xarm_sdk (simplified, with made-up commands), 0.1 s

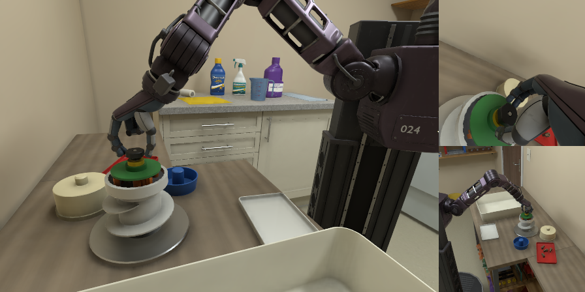R 315 -587 980, 0 0 -100, 3 -100 0, 39, tips 12 13 104, 20 65 105, 6 65 105, -8 34 53, -18 34 47. Base. Camera 680 -365 1139, -93 -16 -34, -18 98 4
arm.set_servo_cartesian([314.6, -586.9, 980.3, -179.8, 0.2, 1.7])
arm.set_gripper_position(415)
arm.move_thumb(12.4, 13.4, 104.1)
arm.move_index(20.0, 65.3, 105.4)
arm.move_middle(5.5, 65.3, 105.5)
arm.move_ring(-8.1, 34.0, 53.1)
arm.move_little(-18.3, 33.5, 47.0)
base.move(0.0, 0.0, 0.0)

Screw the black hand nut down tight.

arm.set_servo_cartesian([313.6, -587.5, 980.8, -179.7, 0.1, 26.7])
arm.set_gripper_position(418)
arm.move_thumb(12.5, 12.6, 104.3)
arm.move_index(20.0, 65.7, 105.3)
arm.move_middle(5.5, 65.1, 105.6)
arm.move_ring(-8.1, 33.6, 54.3)
arm.move_little(-18.0, 33.3, 47.7)
base.move(0.1, 0.1, 0.0)
